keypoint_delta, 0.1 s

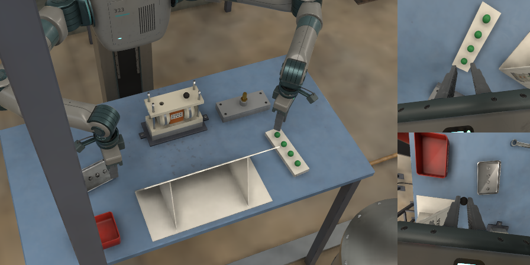R -217 1384 861, 0 100 1, -36 -1 93, 18. L 334 1448 1111, 0 100 0, -47 0 -88, 35. Base. Camera 2420, 3 81 59, 100 -3 0

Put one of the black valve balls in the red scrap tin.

R469527440496500506502500491 L500500500 B500500500
